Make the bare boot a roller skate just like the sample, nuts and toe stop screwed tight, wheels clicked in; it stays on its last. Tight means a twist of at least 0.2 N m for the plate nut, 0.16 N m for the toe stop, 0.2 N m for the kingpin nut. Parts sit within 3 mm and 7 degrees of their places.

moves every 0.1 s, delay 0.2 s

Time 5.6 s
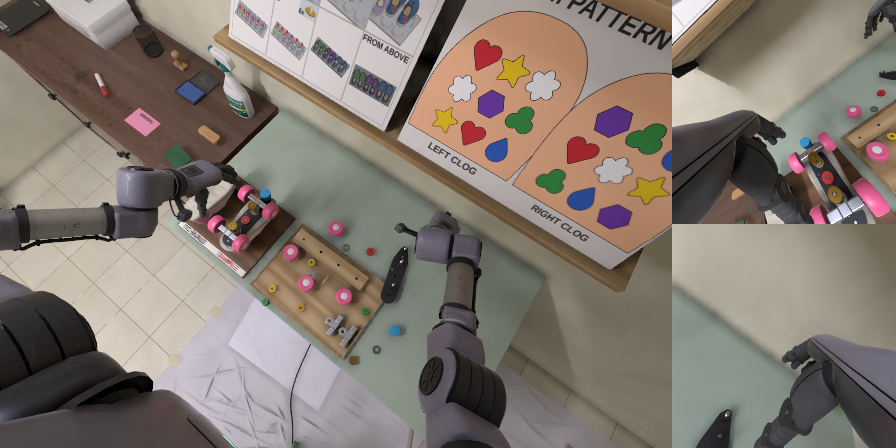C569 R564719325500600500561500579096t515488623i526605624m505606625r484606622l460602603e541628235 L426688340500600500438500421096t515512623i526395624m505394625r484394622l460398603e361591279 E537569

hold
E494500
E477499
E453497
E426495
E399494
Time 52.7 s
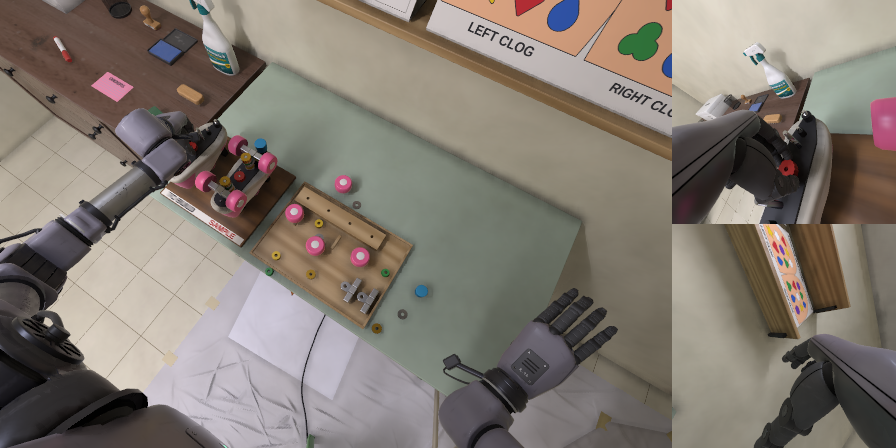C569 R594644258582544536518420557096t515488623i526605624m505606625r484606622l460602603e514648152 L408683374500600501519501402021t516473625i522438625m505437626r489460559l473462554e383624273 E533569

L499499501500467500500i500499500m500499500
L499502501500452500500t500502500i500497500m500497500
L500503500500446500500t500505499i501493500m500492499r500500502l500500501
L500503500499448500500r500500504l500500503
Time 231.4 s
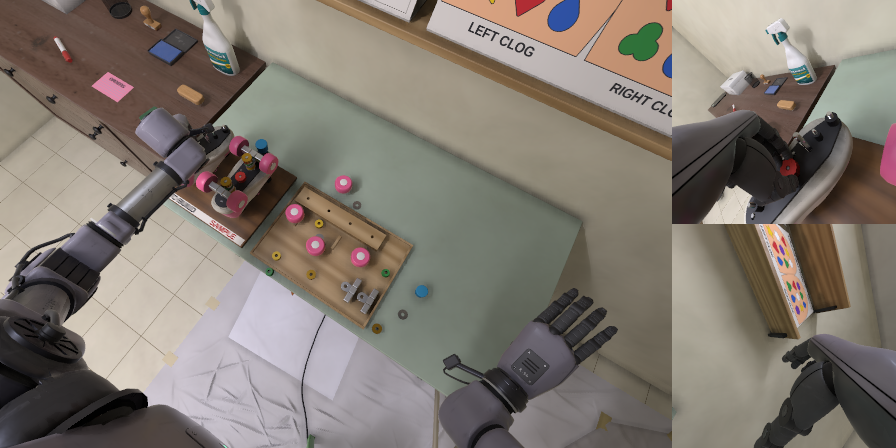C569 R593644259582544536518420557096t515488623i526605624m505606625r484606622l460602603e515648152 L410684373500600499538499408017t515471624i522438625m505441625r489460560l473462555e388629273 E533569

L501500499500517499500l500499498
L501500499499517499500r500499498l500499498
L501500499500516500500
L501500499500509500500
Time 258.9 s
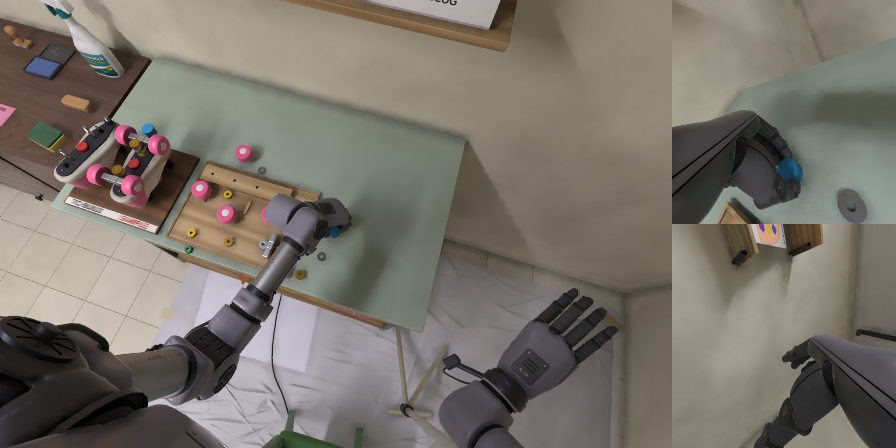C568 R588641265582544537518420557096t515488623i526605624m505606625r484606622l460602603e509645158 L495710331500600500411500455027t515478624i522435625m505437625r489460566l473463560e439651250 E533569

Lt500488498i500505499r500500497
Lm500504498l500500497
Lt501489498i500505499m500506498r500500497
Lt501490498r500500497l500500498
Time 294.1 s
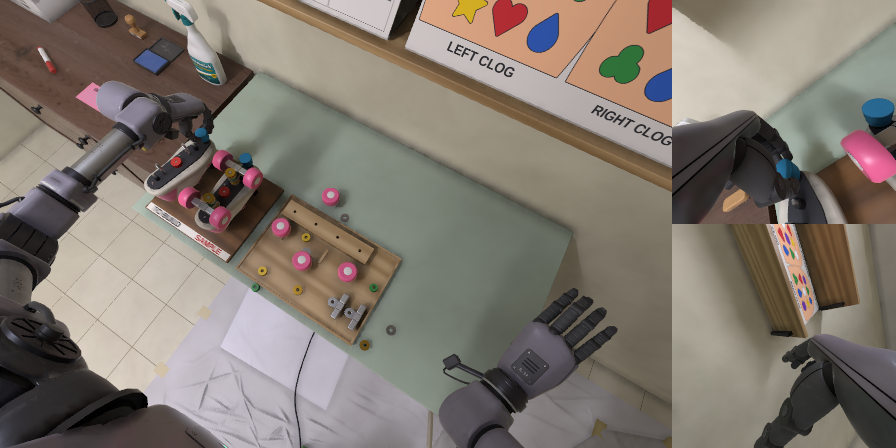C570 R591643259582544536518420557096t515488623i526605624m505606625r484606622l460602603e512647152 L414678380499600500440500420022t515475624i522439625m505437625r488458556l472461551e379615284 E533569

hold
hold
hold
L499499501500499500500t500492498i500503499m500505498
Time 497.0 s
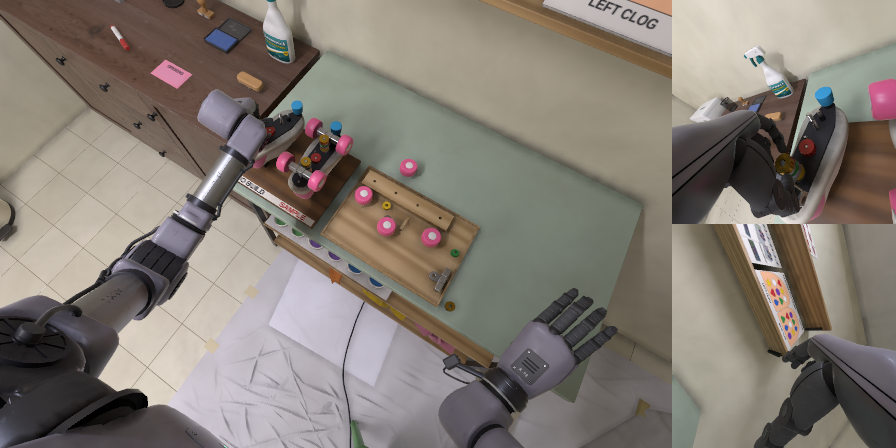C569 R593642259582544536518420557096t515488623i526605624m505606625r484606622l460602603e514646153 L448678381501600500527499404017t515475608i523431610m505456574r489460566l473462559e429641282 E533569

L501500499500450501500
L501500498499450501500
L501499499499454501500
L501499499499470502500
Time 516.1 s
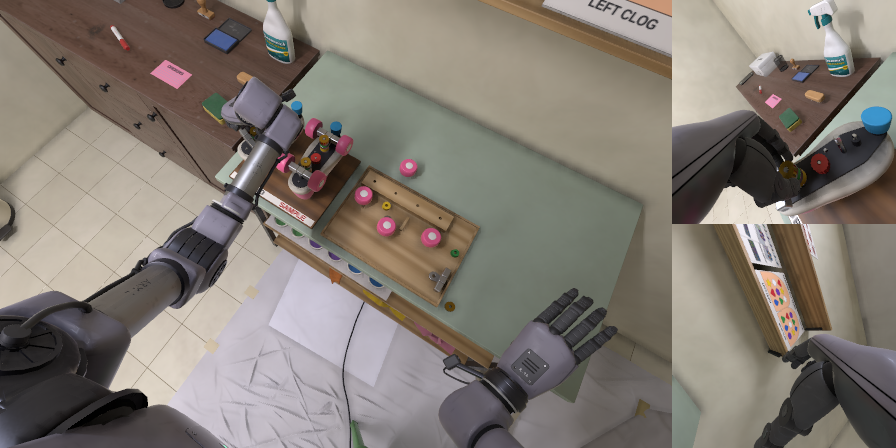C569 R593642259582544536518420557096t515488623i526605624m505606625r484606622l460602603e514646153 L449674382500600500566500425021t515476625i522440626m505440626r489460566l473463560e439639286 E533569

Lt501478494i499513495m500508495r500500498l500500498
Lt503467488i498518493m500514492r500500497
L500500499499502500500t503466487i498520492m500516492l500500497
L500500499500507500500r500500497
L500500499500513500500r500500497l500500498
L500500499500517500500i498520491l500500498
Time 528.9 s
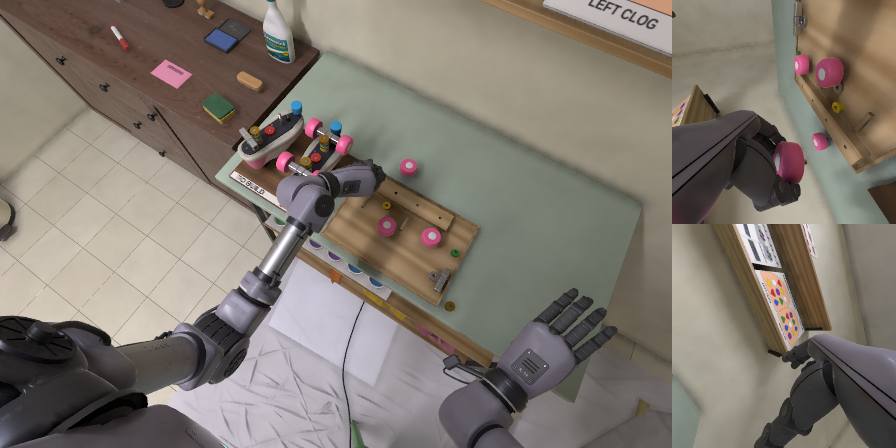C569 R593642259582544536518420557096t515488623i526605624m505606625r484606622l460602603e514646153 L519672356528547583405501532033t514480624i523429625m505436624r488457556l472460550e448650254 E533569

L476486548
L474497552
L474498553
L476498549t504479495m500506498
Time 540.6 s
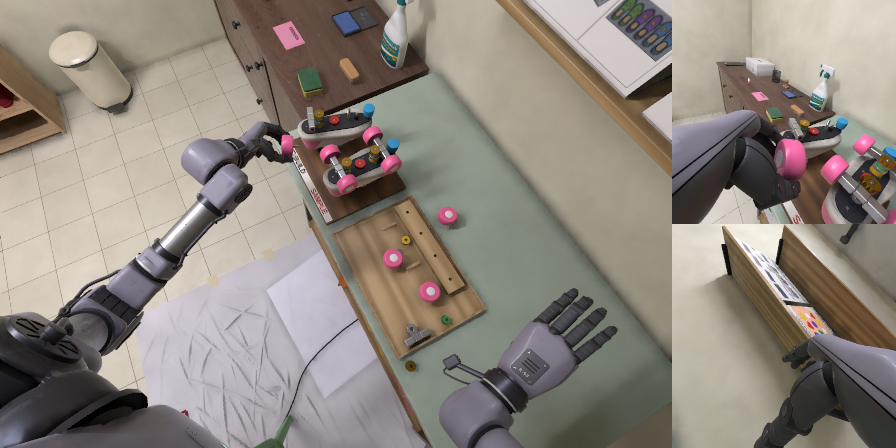C569 R594644262582544537518420557096t515488623i526605624m505606625r484606622l460602603e516648155 L472670363569573501505497400030t516477624i523428625m505438625r488457556l472460550e400641266 E533569

L490498493500526495500
L490498494500526496500
L490498494500526496500
L490496494500526495500
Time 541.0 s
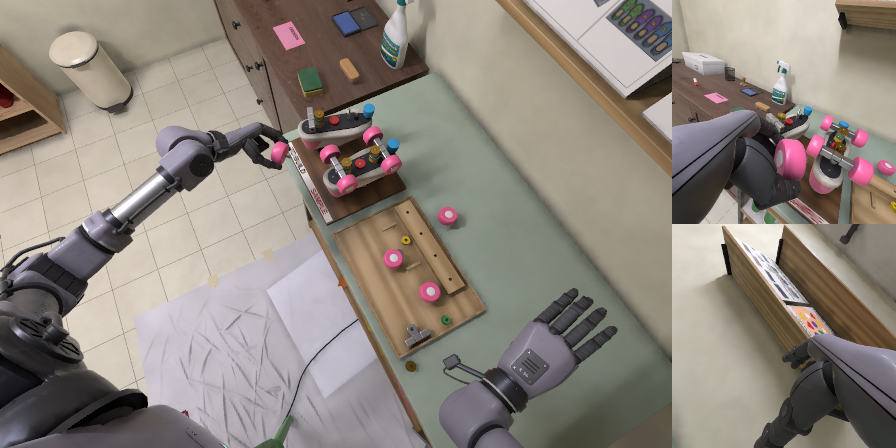C569 R594644262582544536518420557096t515488623i526605624m505606625r484606622l460602603e516648155 L468670358568569474465499406030t516477624i523428625m505438625r488457556l472460550e387627277 E533569

L491496494499527495500
L492496494499527495500
L493497493499526495500
L494498493499523496500
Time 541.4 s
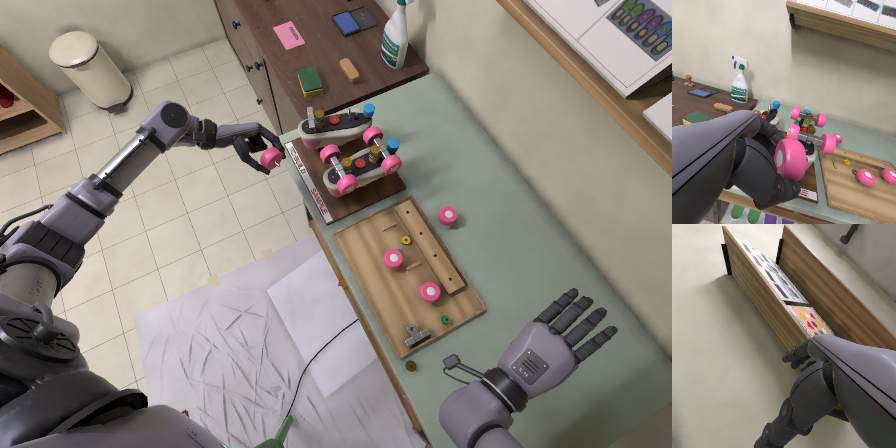C569 R594644262582544536518420557096t515488623i526605624m505606625r484606622l460602603e516648155 L464669354557564449431503427030t516477624i523428625m505438625r488457556l472460550e391624287 E533569

L496498495499518497500
L497499496499513498500
L498499497499509499500t502480495i498519495m500503499
L499499499499505499500
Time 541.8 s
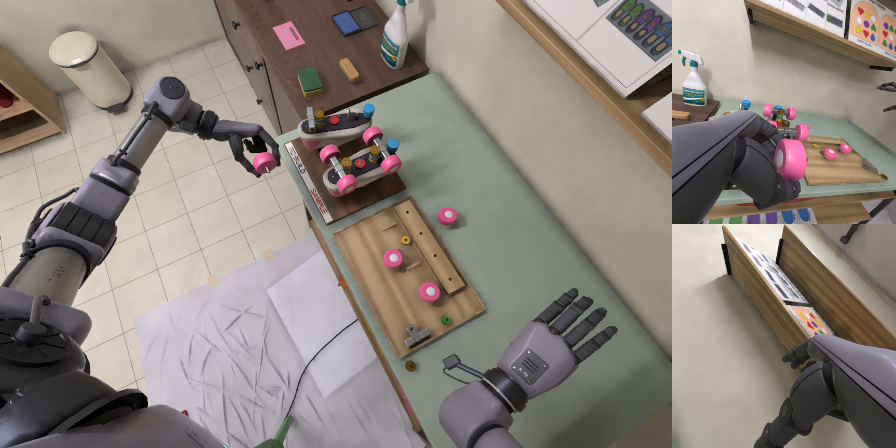C569 R594644262582544536518420557096t515488623i526605624m505606625r484606622l460602603e516648155 L462668351544561434414507449029t516477624i523428625m505438625r488457556l472460550e401625294 E533569

hold
Lt502487498i499515497m500500501
Lt501497500m500503499
B500501499
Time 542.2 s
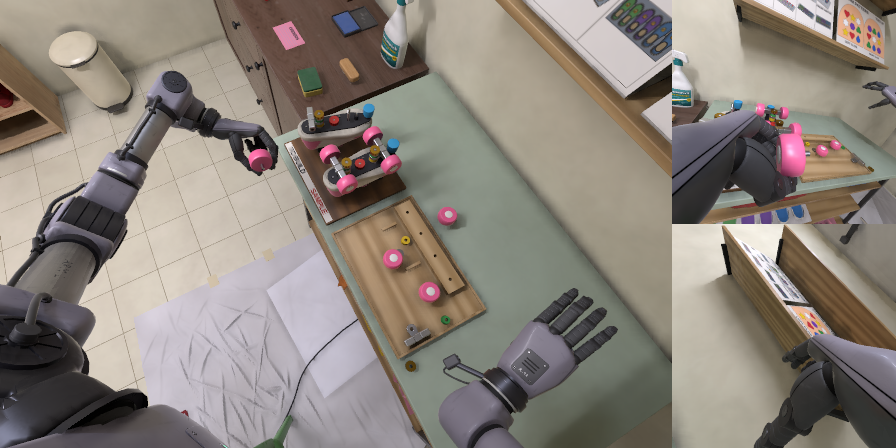C569 R594644262582544536518420557096t515488623i526605624m505606625r484606622l460602603e516648155 L462668350542560432412507453015t516469622i522437623m505440624r488457556l472460550e403625296 E533569

Lt501494499m500504498 B504506496
Lt501492498i500506499m500503499 B511515489
B518526481
Li500507499m500502500 B525535474
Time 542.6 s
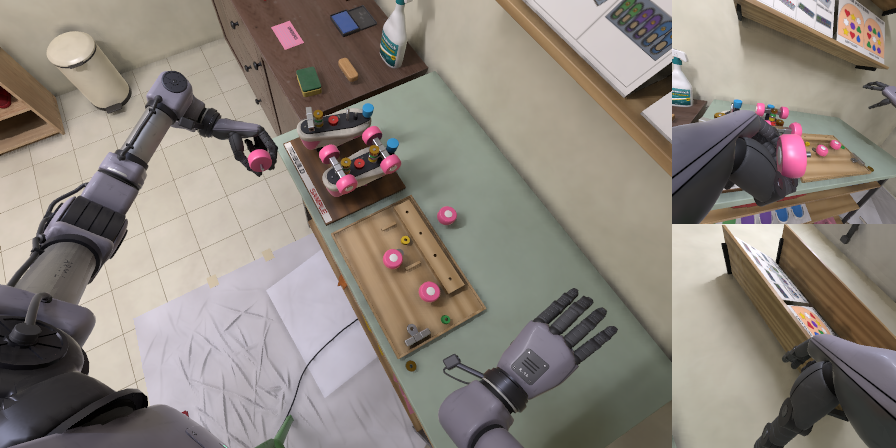C569 R594644262582544536519420557096t515488623i526605624m505606625r484606622l460602603e515648157 L462668352541560431412507454014t515470623i522438624m505444623r488457556l472460550e403625299 E533569

Lt501492499i499508498 B531542469
Lm500501500 B534547466
L500499501t501491498i499509497m500501499 B537550463
Lt501489497 B538550462
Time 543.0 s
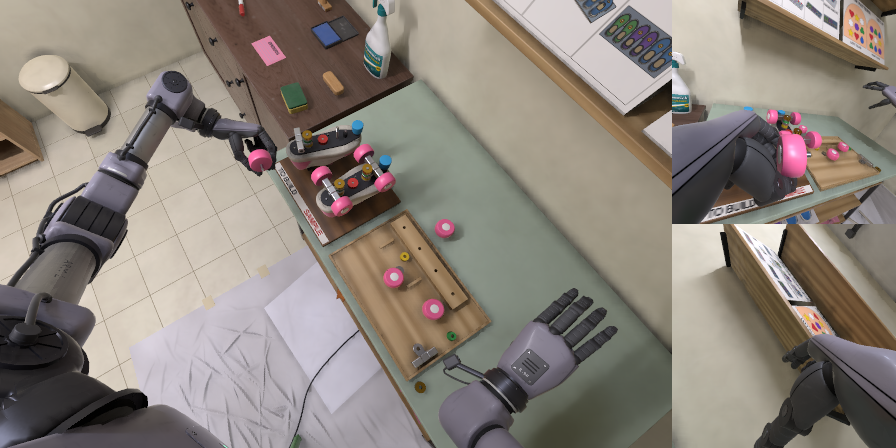C569 R585640265583544535519420557096t515488623i526605624m505606625r484606622l460602603e505645159 L454664356540560431411507455013t515470623i522438624m505446623r488457556l472460550e395622303 E533569

Lm500501499 B535547465
B532543467
Li499510498m500501500 B527538472
Lt503490498 B521529479
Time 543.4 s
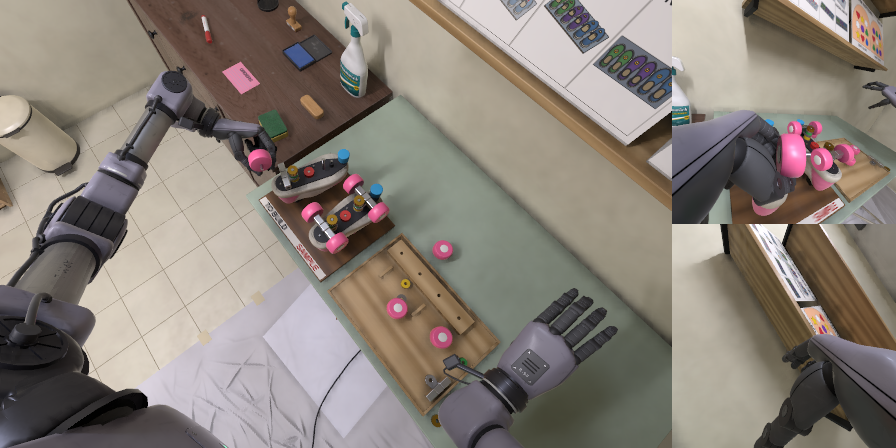C569 R591641264583544534520420556096t515488623i526605624m505606625r484606622l460602603e510645159 L461665356540560431411507455011t514468623i522438624m505447622r488457556l472460550e401622303 E533569

B513518486
Lt503489498i499511497m500501500 B506508493
Lt502488497
hold
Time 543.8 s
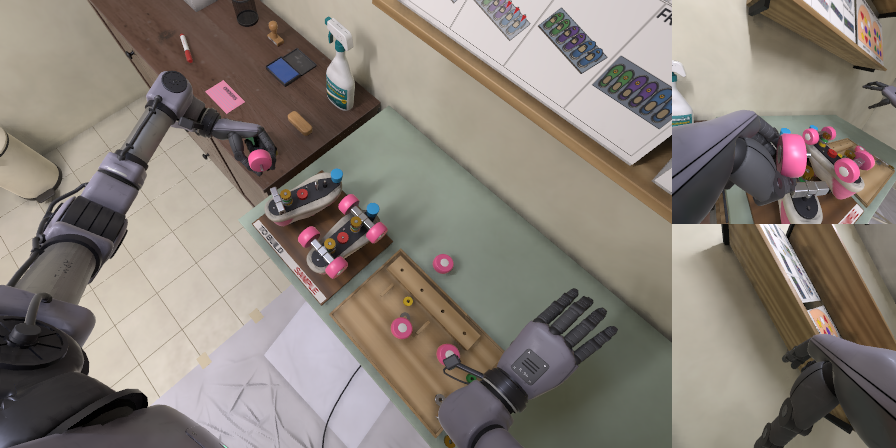C570 R592642262581544538517420557096t515488623i526605624m505606625r484606622l460602603e515646153 L458666348542560432413507452012t514469623i522437625m505448622r488457556l472460550e401623293 E533569

Lt502487496i499512496
Lm500501499
hold
Lt503487496
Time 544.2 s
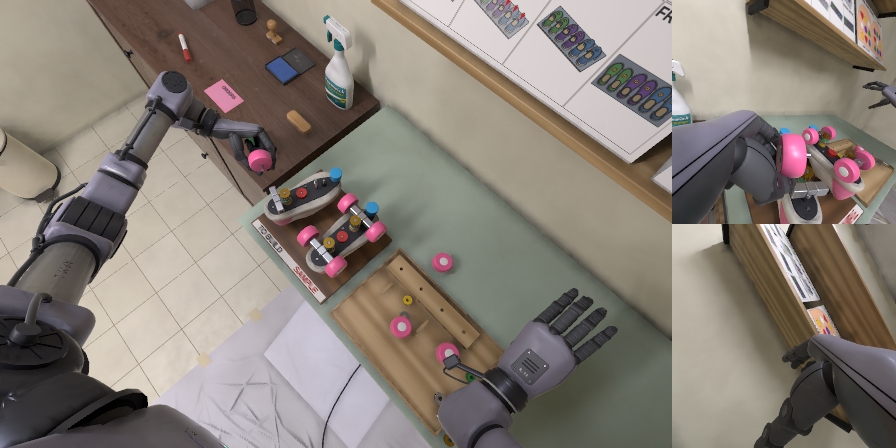C570 R594645259582544536518420557096t515488623i526605624m505606625r484606622l460602603e514649152 L461669348541560432412507453010t514468623i522438624m505449622r488457556l472460550e402627294 E533569

hold
hold
L500505500500499501500t503489497i499510497
L500512501501499503500t503492499i499509498m500499501
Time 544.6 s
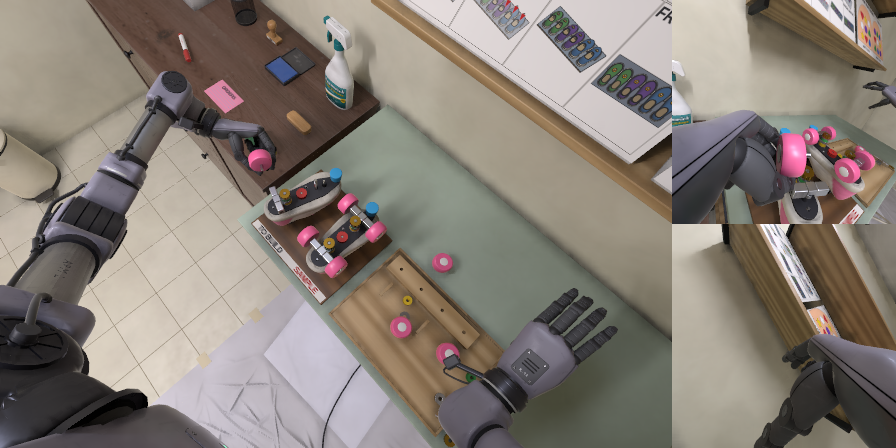C570 R592642261581544538517420557096t515488623i526605624m505606625r484606622l460602603e516646153 L458666347543560433413507451009t514467622i522438624m505449621r488457556l472460550e401623292 E533569

L500519501502498504500t503493499i499508498m500498501
L500523502502497505500t502494499m500497501
L500526502502497505500m500498501
L501525502502497505500t501494499
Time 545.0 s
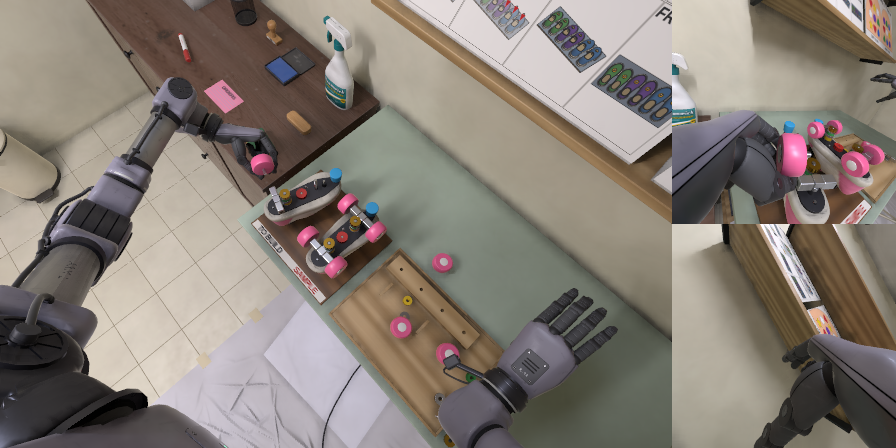C570 R592642261581544538517420557096t515488623i526605624m505606625r484606622l460602603e516646153 L458674348541564435414503449012t515469623i522437624m505447622r488457556l472460550e403625291 E533569

L500521501502497504500m500499501
L500517500t501494499
L500513500501500501500i500507498
L500510500501500501500
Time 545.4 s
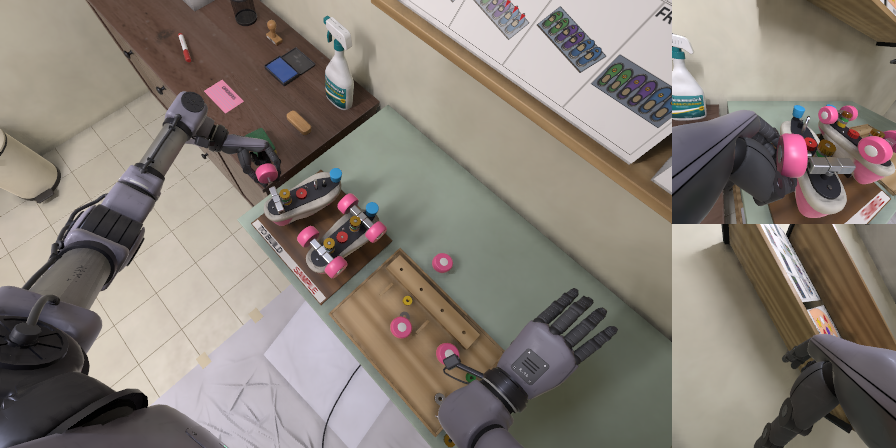C570 R592642261581544538517420557096t515488623i526605624m505606625r484606622l460602603e516646153 L458683348540567438416500445013t514470623i522438624m505446623r488457556l472460550e407628290 E533569

L500505500
Li500506499
hold
hold
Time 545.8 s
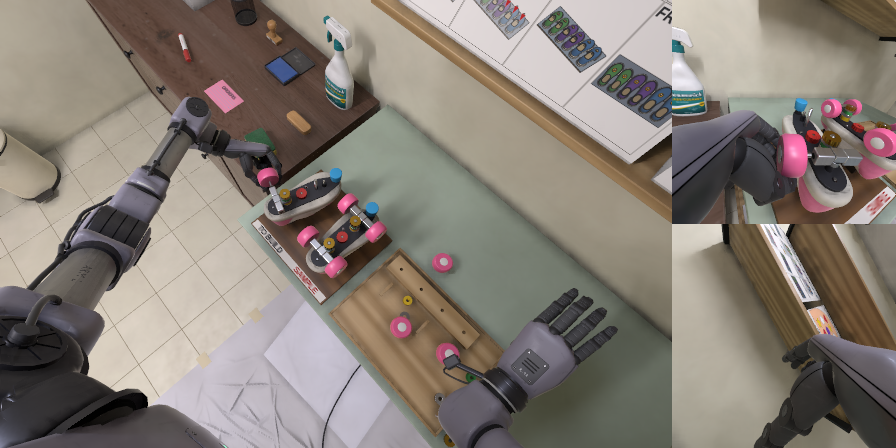C570 R592642261581544538517420557096t515488623i526605624m505606625r484606622l460602603e516646153 L458686348540568438416500445013t514470623i522438624m505446623r488457556l472460550e408629291 E533569

L500500500
hold
L501500498
L502500496
L502500495
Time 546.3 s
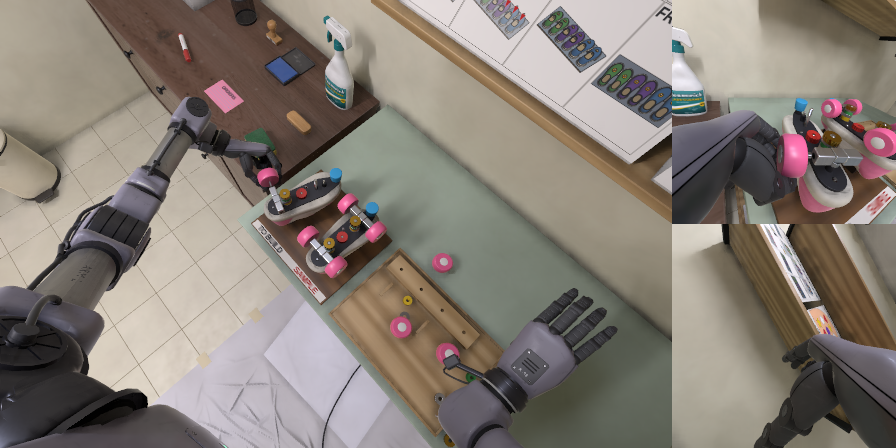C570 R592642261581544538517420557096t515488623i526605624m505606625r484606622l460602603e516646153 L458686348540568439416500446013t514470623i522438625m505446623r488457556l472460550e408629290 E533569

L502500495
L502500495
L502500495
hold
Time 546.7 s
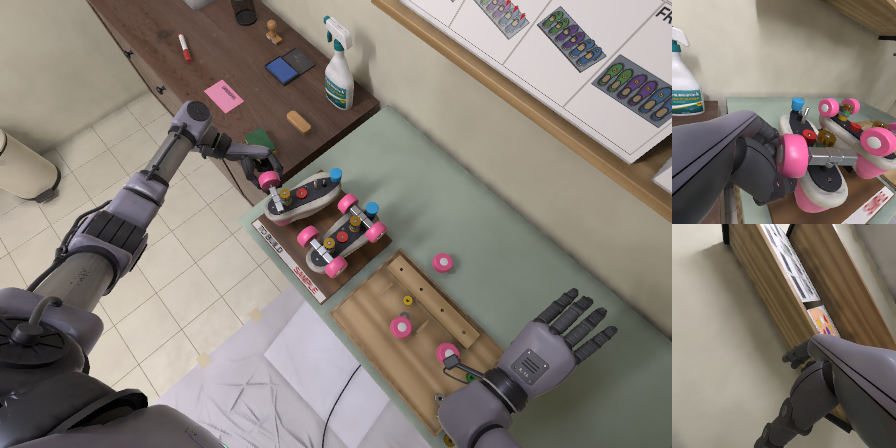C570 R592642261581544538517420557096t515488623i526605624m505606625r484606622l460602603e516646153 L459686346540568439416500445013t514470623i522438625m505446623r488457556l472460550e406630288 E533569

L500500499
L500500500
hold
Lt501496499i500505498
Lt500499500i500502500
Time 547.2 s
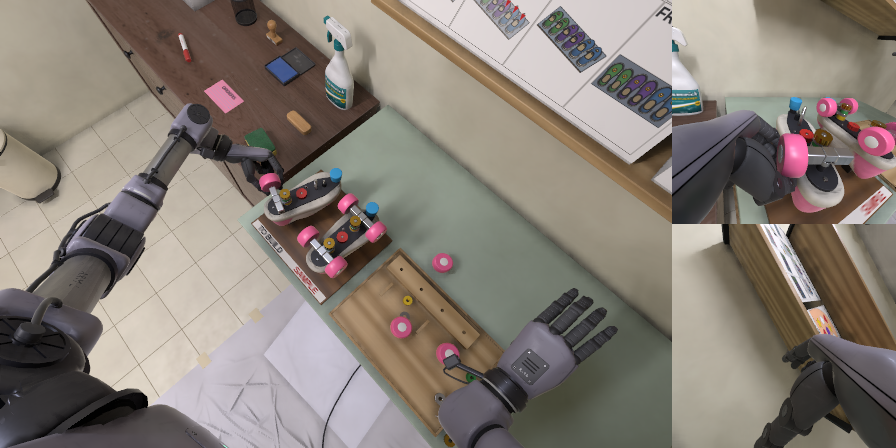C570 R592642261581544538517420557096t515488623i526605624m505606625r484606622l460602603e516646153 L459686345540568439416500445013t514470623i522438624m505446623r488457556l472460550e405630287 E533569

Lt500501500i500499500
Lm500499500
Li500499500m500498500
Lt500501500i500499500m500498500
Lt500503500i500497500m500496500
Lt501508500i501493500m500490501r500501503l500501503
Lt501511500i501489500m500483501r500501505l500501504
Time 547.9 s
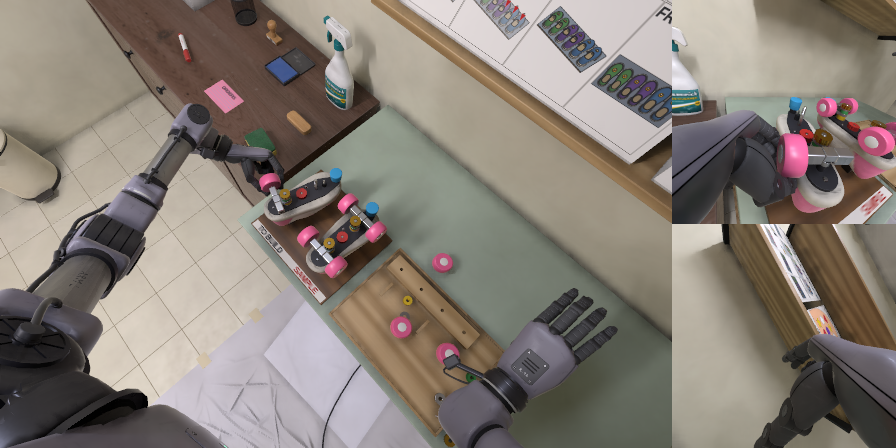C570 R592642261581544538517420557096t515488623i526605624m505606625r484606622l460602603e516646153 L459686345540568439416500445018t514472623i522436625m505444623r488457556l472460550e406630287 E533569

Lt501512501i501488501m500482502r500501505l500501504
Lt501512501i501489500m500484501r500501505l500501505
Lt500510501i501491500m500488501r500501504l500501504
Lt500506500r500502504l500501504
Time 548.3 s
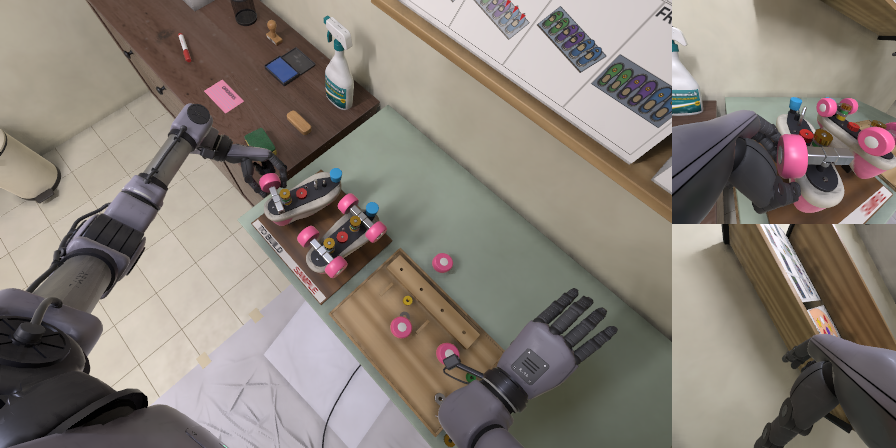C570 R592642261581544538517420557096t515488623i526605624m505606625r484606622l460602603e516646153 L459686345540568439416500445045t515484624i523423625m505426625r488458561l473461555e406630287 E533569

Lt500502500m500496500
hold
Lt500499500
L500499500
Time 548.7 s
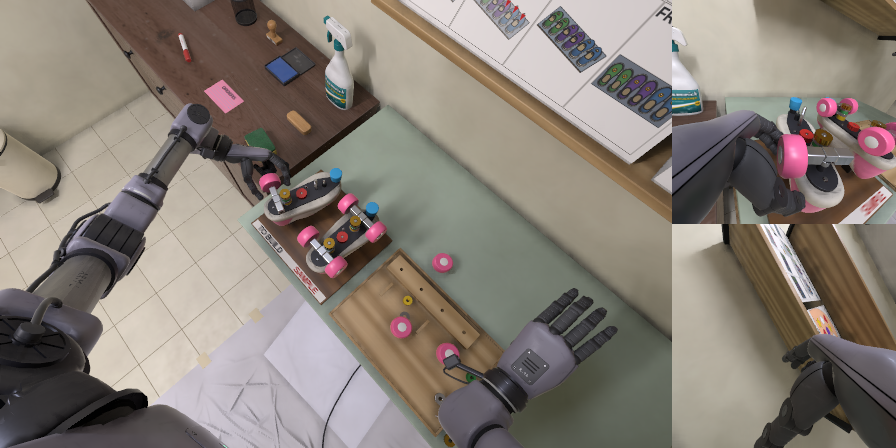C570 R592642261581544538517420557096t515488623i526605624m505606625r484606622l460602603e516646153 L459686345540568439416500445060t515491624i524416625m505416625r489460566l473462559e406630287 E533569

L499493502
L498485504
L496478506
L495474507
L496471506
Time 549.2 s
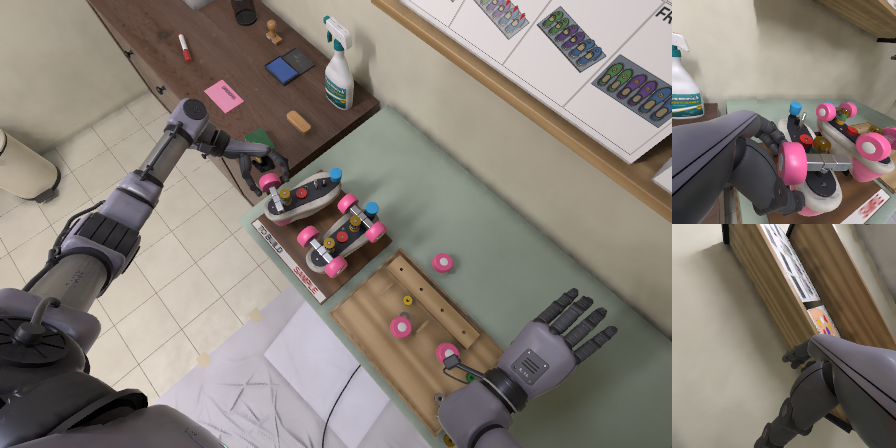C570 R592642261581544538517420557096t515488623i526605624m505606625r484606622l460602603e516646153 L458680347540568439416500445060t515491624i524416625m505416625r489460566l473462559e403628288 E533569

L497470504
L499475502499500500500
L500483500
L500490500
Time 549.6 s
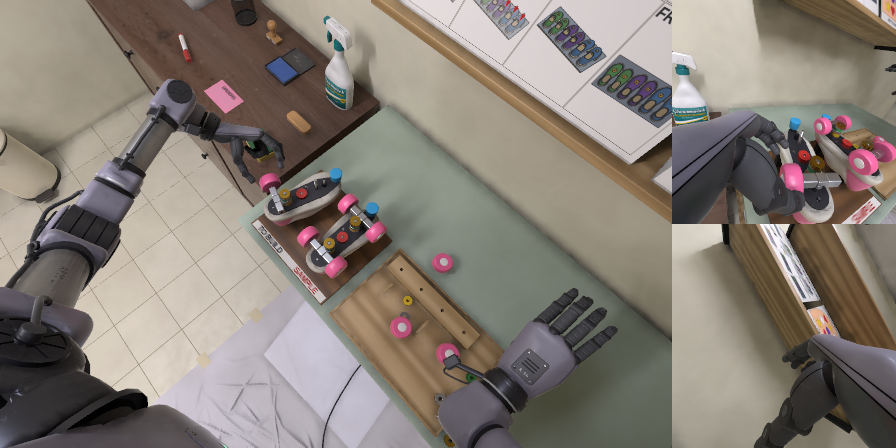C570 R592642261581544538517420557096t515488623i526605624m505606625r484606622l460602603e516646153 L457668348539568439416499445060t515491624i524416625m505416625r489460566l473462559e397623289 E533569

L500497500
hold
hold
B500499500
B498492500
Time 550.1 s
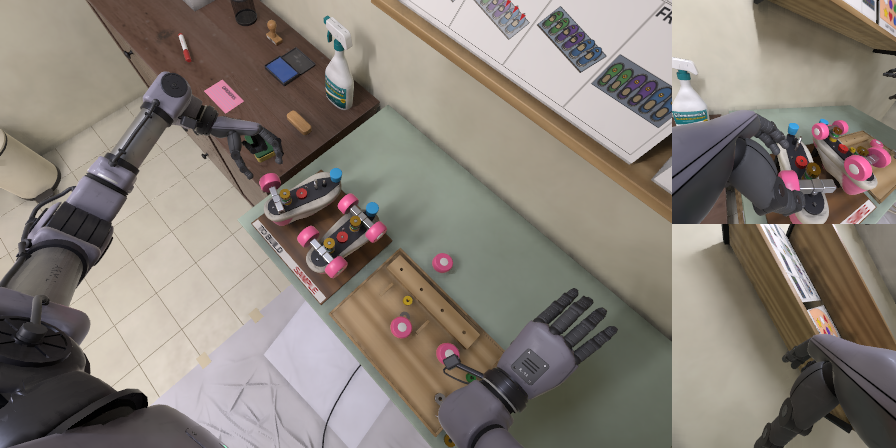C570 R592642261581544538517420557096t515488623i526605624m505606625r484606622l460602603e516646153 L457666348540568438416499445060t515491624i524416625m505416625r489460566l473462559e396622289 E533569

B494480500
B490466500
B488455501
B486447501
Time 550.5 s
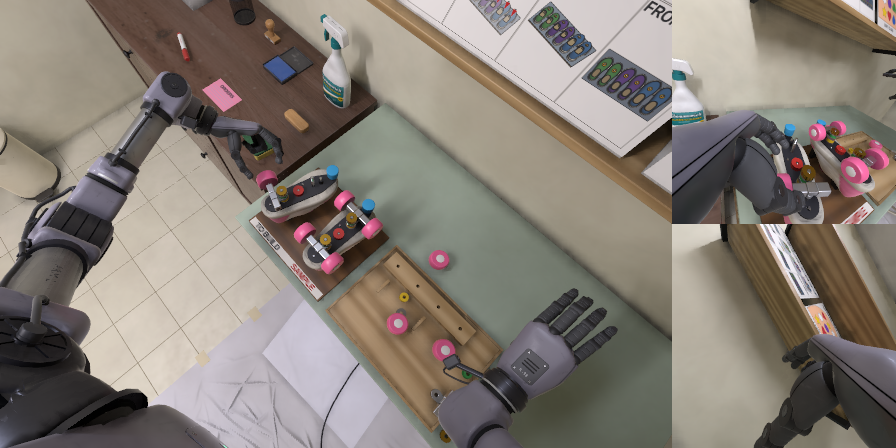C569 R598642260582544537518420557096t515488623i526605624m505606625r484606622l460602603e520646152 L463666349539568438416499446060t515491624i524416625m505416625r489460566l473462559e402622289 E533569

B485443501
B484444500
B485448500
B488455500
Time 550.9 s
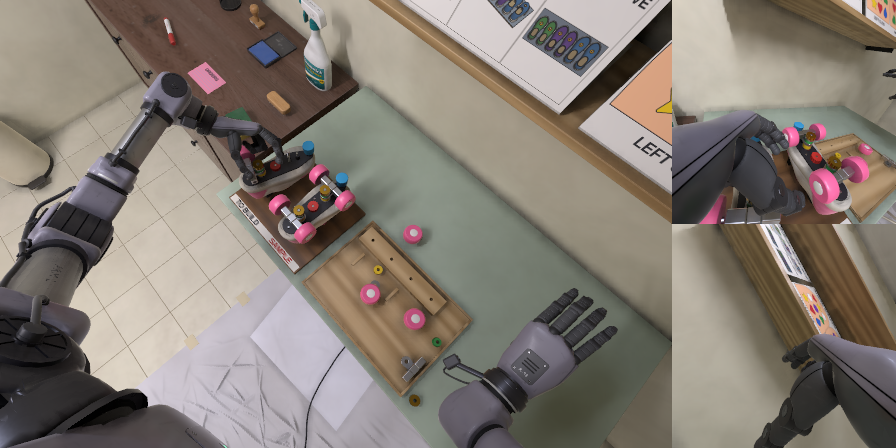C569 R594646257582544536518420557096t515488623i526605624m505606625r484606622l460602603e515650150 L460670347539568438415499447060t515491624i524416625m505416625r489460566l473462559e397626288 E533569

B491466501
B494479500
hold
hold
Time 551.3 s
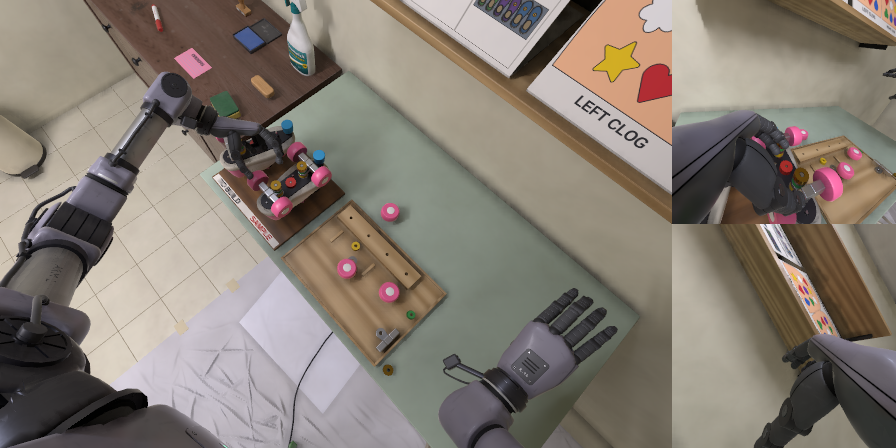C569 R597646258582544537518420557096t515488623i526605624m505606625r484606622l460602603e519650151 L463670347539568438416499446060t515491624i524416625m505416625r489460566l473462559e401627289 E533569

hold
hold
hold
hold
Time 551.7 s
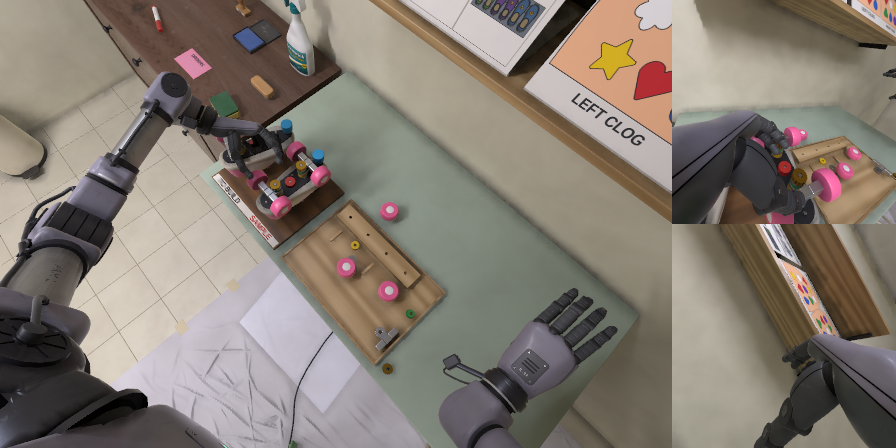C569 R596646260582544537518420557096t515488623i526605624m505606625r484606622l460602603e518650153 L462670349539568438416499446060t515491624i524416625m505416625r489460566l473462559e400627290 E533569

hold
L503499496503502501500
L508498491506505502500
L512497487509507503500
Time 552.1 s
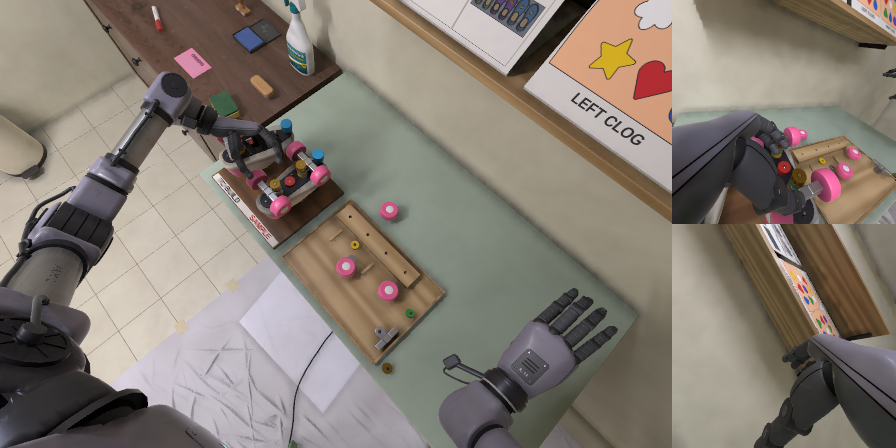C569 R596646260582544537518420557096t515488623i526605624m505606625r484606622l460602603e518650153 L462670348538569439415500448060t515491624i524416625m505416625r489460566l473462559e399627290 E533569

L517496482512510505500
L521496476515513506500
L525496471518516507500
L526496470520517507500
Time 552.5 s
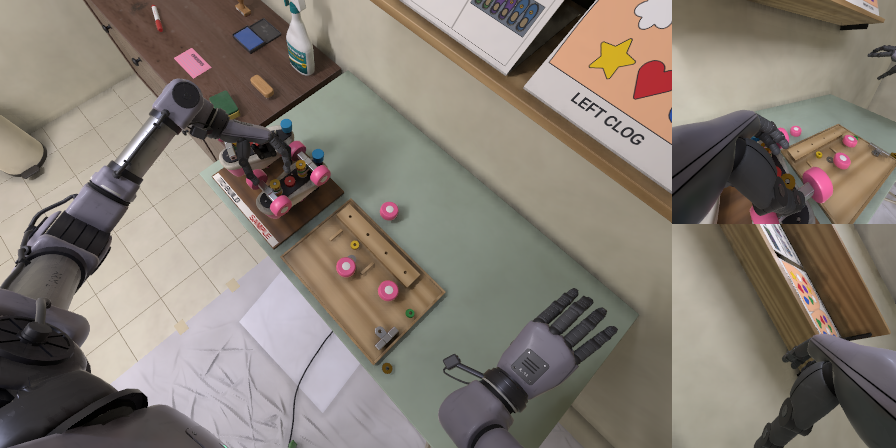C569 R596646260582544537518420557096t515488623i526605624m505606625r484606622l460602603e518650153 L469669341524582448408502461060t515491624i524416625m505416625r489460566l473462559e399630286 E533569

L526496470520516506500
L525497469520516505500
L525498468521517504500
L525499468521517502500
